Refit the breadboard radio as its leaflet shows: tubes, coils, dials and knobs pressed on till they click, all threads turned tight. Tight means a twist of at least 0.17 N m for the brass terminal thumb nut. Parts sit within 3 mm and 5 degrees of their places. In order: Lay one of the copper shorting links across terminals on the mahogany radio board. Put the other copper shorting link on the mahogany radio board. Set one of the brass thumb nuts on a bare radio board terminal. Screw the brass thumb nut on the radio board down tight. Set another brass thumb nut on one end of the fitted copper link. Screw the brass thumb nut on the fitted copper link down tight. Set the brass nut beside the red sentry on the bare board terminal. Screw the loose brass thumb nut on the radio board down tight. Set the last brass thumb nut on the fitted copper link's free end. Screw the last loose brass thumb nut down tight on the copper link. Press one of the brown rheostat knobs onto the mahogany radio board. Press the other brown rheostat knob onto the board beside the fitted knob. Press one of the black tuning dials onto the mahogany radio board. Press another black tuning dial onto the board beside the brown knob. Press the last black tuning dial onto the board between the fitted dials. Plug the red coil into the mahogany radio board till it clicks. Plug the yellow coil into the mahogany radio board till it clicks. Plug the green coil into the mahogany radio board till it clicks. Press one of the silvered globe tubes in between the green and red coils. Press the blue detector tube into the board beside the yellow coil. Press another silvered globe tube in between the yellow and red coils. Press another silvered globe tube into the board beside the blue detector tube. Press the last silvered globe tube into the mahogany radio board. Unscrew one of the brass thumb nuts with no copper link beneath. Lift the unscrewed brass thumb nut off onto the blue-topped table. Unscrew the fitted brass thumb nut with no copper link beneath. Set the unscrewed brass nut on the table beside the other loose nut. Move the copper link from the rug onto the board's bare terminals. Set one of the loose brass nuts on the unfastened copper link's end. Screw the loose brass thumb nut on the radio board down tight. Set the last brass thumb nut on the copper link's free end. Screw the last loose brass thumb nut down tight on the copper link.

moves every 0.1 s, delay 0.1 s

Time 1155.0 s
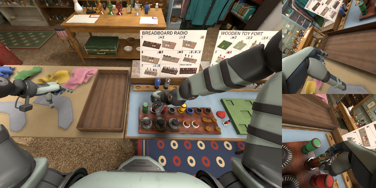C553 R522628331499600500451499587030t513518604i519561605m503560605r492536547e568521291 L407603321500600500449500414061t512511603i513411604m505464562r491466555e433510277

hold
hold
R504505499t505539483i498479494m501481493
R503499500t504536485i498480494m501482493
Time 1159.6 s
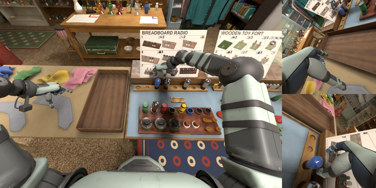C553 R532624382498600501414498551052t513507605i520572606m505572606r492534555e571550306 L407603321500600500449500414061t512511603i513411604m505464562r491466555e433510276

R501521499
R501516499
R501511499
R501505499
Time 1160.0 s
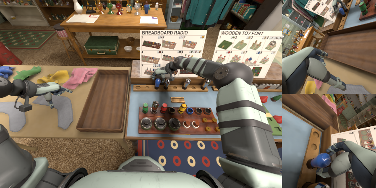C553 R532633382499600501414498551052t513507605i520572606m505572606r492534555e570555308 L407603321500600500449500414061t512511603i513411604m505464562r491466555e433510276

hold
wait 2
Rt500501500i500501500m500498500
R501501499500501500500t500505500i500497500m500494500
Rt500508500i500494500m500491500
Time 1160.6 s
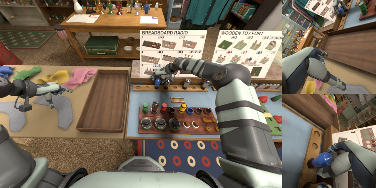C553 R532634382499600501414498551052t513507605i520572606m505571606r492534555e570556308 L407603321500600500449500414061t512511603i513411604m505464562r491466555e433510276

R501500498t500511500i500490500m500490500
Rt500511500i500490500m500489500
Rt500507500i500489500m500494500
Rt500502499i500497499m500497498
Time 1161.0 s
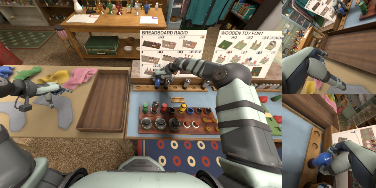C553 R532634382499600501415499552035t513515605i520564606m505562606r492534555e570555308 L407603321500600500449500414061t512511603i513411604m505464562r491466555e433510276

Rt501510497i499496498m500496497r500500498
Rt502518496i499494498m500493497
R501498499t502519496i499493499r500500497
R502489498t501518496i499491498m500492498
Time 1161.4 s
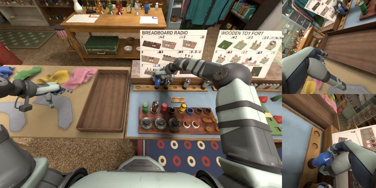C553 R532634381499600501415499552033t513515604i520562605m505561605r492534554e570555308 L407603321500600500449500414061t512511603i513411604m505464562r491466555e433510276

R505478495m500491497r500500498
R514472485500503500500r500500498
R524471474500507500500r500500498e520458480
R532470466500509500500
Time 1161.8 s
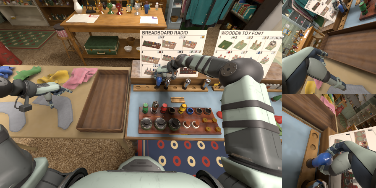C553 R534626379499600501416498553032t513516604i520562605m505561605r492534551e573548305 L407603321500600500449500414061t512511603i513411604m505464562r491466555e434510276

R534471463500509500500r500500498
R535474463500510500500
R535476462499510500500
R536478461499510500500m500492498r500501498
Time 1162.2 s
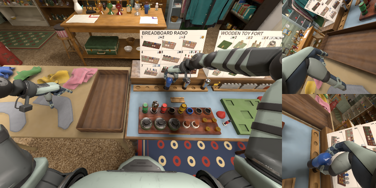C553 R547614365498600502424498565032t513516604i520562605m505561605r492534549e586530292 L407603321500600500449500414061t512511603i513411604m505464562r491466555e433510276

R538480460500510500500
R539485459500510500500
R540490458499510500500
R538501460499510500500r500501499
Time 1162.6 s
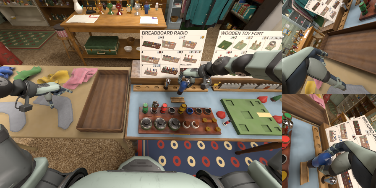C553 R562606348498600502434497575032t513516604i520562605m505561605r492535547e597520273 L407604321500600500449500414061t512511603i513411604m505464562r491466555e433510277

R536513462499510500500
R528527471499509500500
R518536481500508500500
R509535491500506499500
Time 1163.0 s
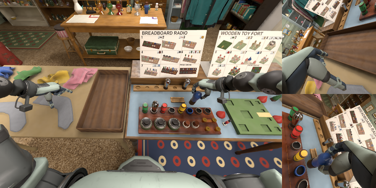C553 R576611333498600501445498584032t513516604i520562605m505561605r492536546e605519260 L407603321500600500449500414061t512511603i513411604m505464562r491466555e433510277

R504528496
R501516499500501500500
R501506499
hold
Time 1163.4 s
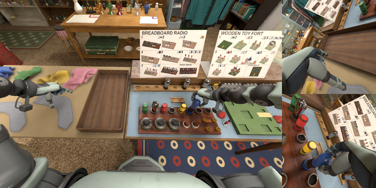C553 R578622331499600501450498587032t513516604i520562605m505561605r492536546e608524263 L407604321500600500449500414061t512511603i513411604m505464562r491466555e433510277

hold
R500505499499500500500
R500509500498500500500
R501509500
